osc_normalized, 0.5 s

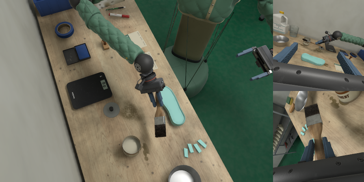R 815 -23 146, 46 57 -68, 24 -82 -52, 25. L 568 278 309, 70 -71 -7, -70 -70 12, 110. Camera 1261 34 1179, -41 -16 -90, -39 92 2

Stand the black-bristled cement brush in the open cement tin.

[0.073, 0.063, 0.229, 0.236, 0.316, -0.414, 1.00, 0.000, 0.000, 0.000, 0.000, 0.000, 0.000, -1.00]
